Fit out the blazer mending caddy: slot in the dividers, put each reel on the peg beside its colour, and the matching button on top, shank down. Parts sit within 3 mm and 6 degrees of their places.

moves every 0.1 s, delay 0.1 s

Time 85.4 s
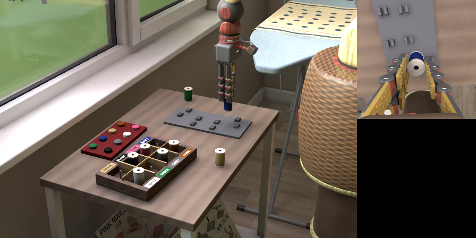C526 R533668643501600501551499586028e567502625

R458500462
R458499463
R457499463
R457499463
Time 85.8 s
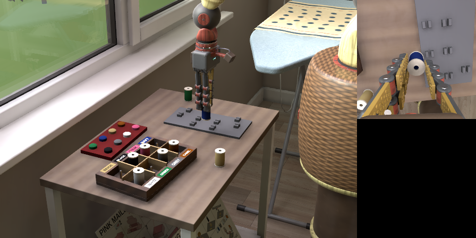C526 R515668626500600501551499586028e558505614

R458499463
R458499463
R458499463
R459499465
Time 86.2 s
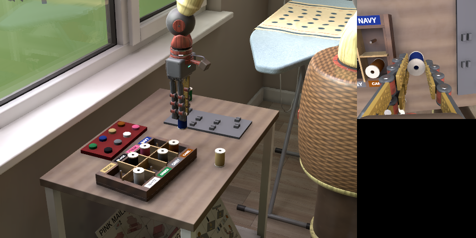C526 R496668610501600500551500586028e550510604

R467500471
R475501478
R486503487500500501500
R495504495
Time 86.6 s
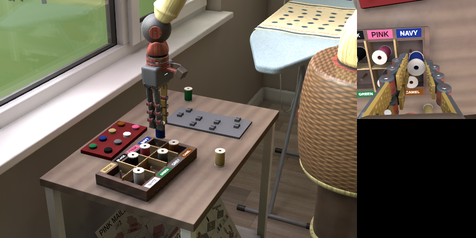C526 R482669598500600500551500586028e545515598

R500503499
hold
hold
hold
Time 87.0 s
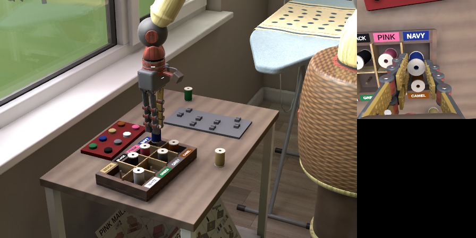C526 R482670597500600500551500586028e544516597

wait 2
R502498501
hold
R502497501
hold
